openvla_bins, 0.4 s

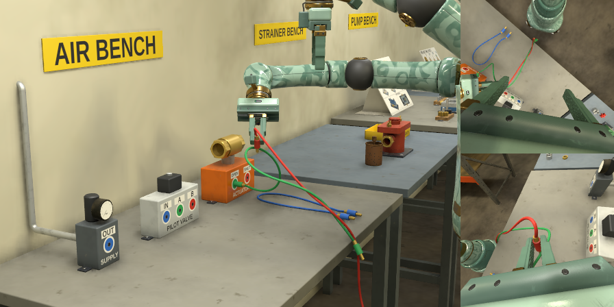R 70 -37 1760, -5 83 -56, -100 -1 8, 14. L 200 -208 1539, 1 98 21, -6 21 -97, 110. Base. Camera 1434, -1 -98 -22

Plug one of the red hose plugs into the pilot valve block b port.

131 109 118 92 134 133 0 128 128 128 128 128 128 255 128 128 128
